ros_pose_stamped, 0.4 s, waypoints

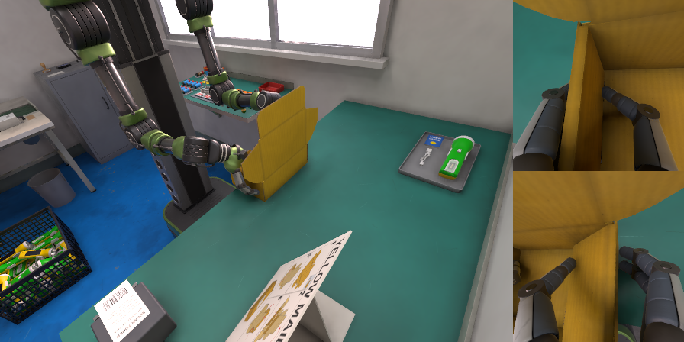R 634 -89 48, 63 22 -75, 12 -98 -18, 62, tips 0 -41 145, 12 38 147, -12 38 146. L 632 134 20, 65 19 -74, -2 -96 -27, 3, tips 0 12 142, 12 -11 147, -12 -7 145. Base. Camera 1082 -510 602, -57 53 -63, 74 66 -12
right_pose: {position: {x: 0.6341, y: -0.0894, z: 0.0485}, orientation: {x: -0.935, y: -0.028, z: -0.338, w: 0.106}}
right_gripper: {position: 0.0621}
right_thumb: {thumb_x: 0.0000, thumb_y: -0.0414, thumb_z: 0.1454}
right_index: {index_x: 0.0115, index_y: 0.0376, index_z: 0.1468}
right_middle: {middle_x: -0.0115, middle_y: 0.0381, middle_z: 0.1464}
left_pose: {position: {x: 0.6321, y: 0.1341, z: 0.0196}, orientation: {x: -0.930, y: 0.058, z: -0.341, w: 0.124}}
left_gripper: {position: 0.0034}
left_thumb: {thumb_x: 0.0000, thumb_y: 0.0115, thumb_z: 0.1422}
left_index: {index_x: 0.0115, index_y: -0.0108, index_z: 0.1467}
left_middle: {middle_x: -0.0115, middle_y: -0.0072, middle_z: 0.1448}
base: {forward: 0.0000, left: 0.0000, turn_left: 0.000}

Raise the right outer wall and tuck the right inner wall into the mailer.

right_pose: {position: {x: 0.6352, y: -0.0894, z: 0.0469}, orientation: {x: -0.935, y: -0.027, z: -0.339, w: 0.103}}
right_gripper: {position: 0.0587}
right_thumb: {thumb_x: 0.0000, thumb_y: -0.0374, thumb_z: 0.1454}
right_index: {index_x: 0.0115, index_y: 0.0385, index_z: 0.1473}
right_middle: {middle_x: -0.0115, middle_y: 0.0380, middle_z: 0.1460}
left_pose: {position: {x: 0.6310, y: 0.1340, z: 0.0124}, orientation: {x: -0.929, y: 0.059, z: -0.342, w: 0.126}}
left_gripper: {position: 0.0000}
left_thumb: {thumb_x: 0.0000, thumb_y: -0.0046, thumb_z: 0.1343}
left_index: {index_x: 0.0115, index_y: 0.0103, index_z: 0.1371}
left_middle: {middle_x: -0.0115, middle_y: 0.0075, middle_z: 0.1377}
base: {forward: -0.0004, left: -0.0004, turn_left: 0.001}
